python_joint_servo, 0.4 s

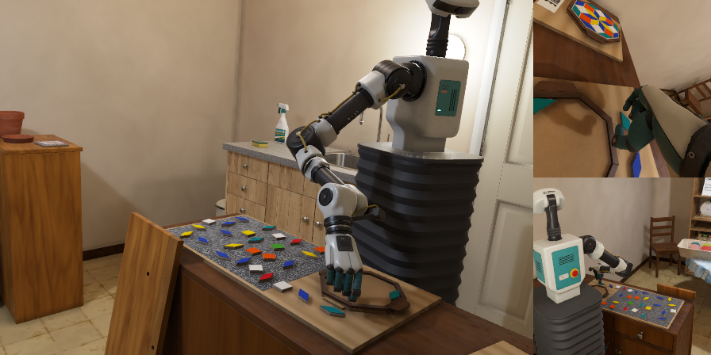R joints -18 50 93 31 -40 29, 373 -520 47, 0 0 -100, 96 -28 0, 17, tips 17 24 107, 17 69 107, 6 44 74, -10 41 65, -21 39 59. Torso joints 447. Base. Camera 1097 -1050 496, -90 39 -21, 39 92 7
arm.servo_j([-0.308, 0.866, 1.630, 0.543, -0.706, 0.509])
arm.gripper.move(0.017)
arm.move_thumb(0.017, 0.024, 0.107)
arm.move_index(0.017, 0.069, 0.107)
arm.move_middle(0.006, 0.044, 0.074)
arm.move_ring(-0.010, 0.041, 0.065)
arm.move_little(-0.021, 0.039, 0.059)
torso.move(0.447)
base.move(0.000, 0.000, 0.000)

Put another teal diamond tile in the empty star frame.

arm.servo_j([-0.212, 0.793, 1.464, 0.468, -0.699, 0.564])
arm.gripper.move(0.016)
arm.move_thumb(0.016, 0.025, 0.107)
arm.move_middle(0.006, 0.044, 0.073)
arm.move_ring(-0.010, 0.041, 0.066)
